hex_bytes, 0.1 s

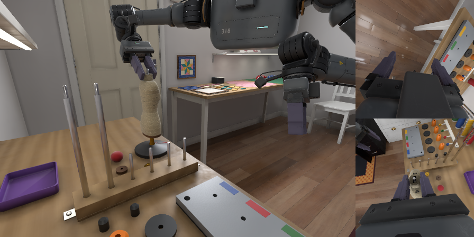R -92 40 570, 41 67 -62, -83 0 -55, 29. L 303 175 435, -3 93 -36, -62 -30 -73, 94. Base. Camera 297, 0 31 95, 100 2 0

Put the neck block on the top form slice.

7FB801805800800800969800800800800800800000800800800
